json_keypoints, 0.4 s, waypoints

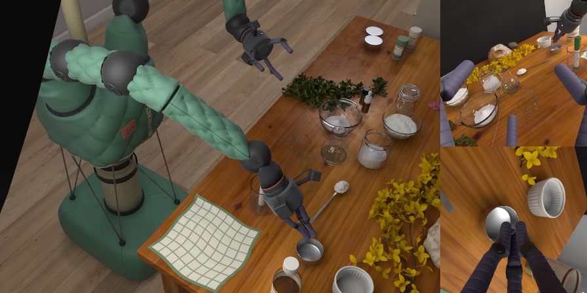R 856 -119 82, 67 3 -74, 74 3 67, 8. L 545 255 222, 89 -45 -7, -43 -89 18, 102. Camera 1023 -748 1023, -39 57 -72, 82 57 0
{"right": {"points": [775.1, -122.8, 170.8, 845.7, -119.9, 72.9, 866.2, -119.0, 91.6]}, "left": {"points": [438.1, 308.2, 231.1, 519.1, 200.7, 233.4, 571.3, 308.8, 211.6]}}

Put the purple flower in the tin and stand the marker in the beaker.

{"right": {"points": [785.4, -132.5, 155.3, 854.8, -128.3, 57.0, 870.1, -127.3, 69.8]}, "left": {"points": [438.2, 308.3, 231.1, 519.1, 200.8, 233.5, 571.4, 308.9, 211.8]}}
